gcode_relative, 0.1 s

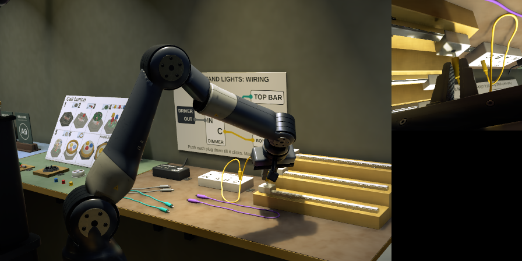R 582 -138 88, 48 49 -72, -71 70 1, 10. Base. Camera -545 -829 497, 75 63 -20, 63 -77 -7

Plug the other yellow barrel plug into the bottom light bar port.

G91 G1 X-0.2 Y0.1 Z-3.0 A0.0 B0.0 C0.0 S0.0
